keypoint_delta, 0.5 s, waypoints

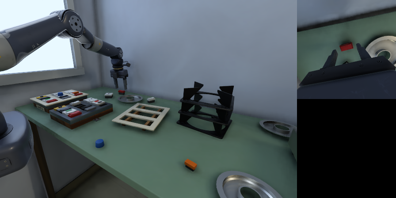R -186 232 940, 6 99 13, 89 0 -45, 63. Base. Camera 1085, 0 32 95, 100 -1 0

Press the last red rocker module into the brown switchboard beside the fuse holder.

R501519500498500500498501500 B500500500
